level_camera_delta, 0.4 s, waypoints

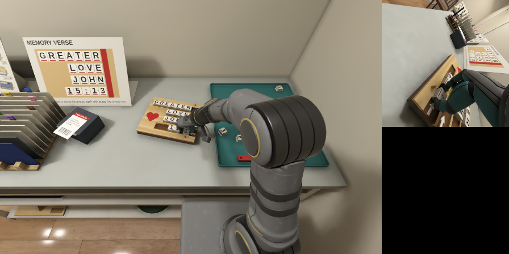R -19 596 436, 6 97 24, -97 0 24, 12, tips 13 21 104, 13 54 105, 6 37 52. Base. Head 0 53. Camera 634, 0 79 61, 100 0 0

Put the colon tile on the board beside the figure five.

R483500504500500500488t501512497i501488496m500500500 B500500500
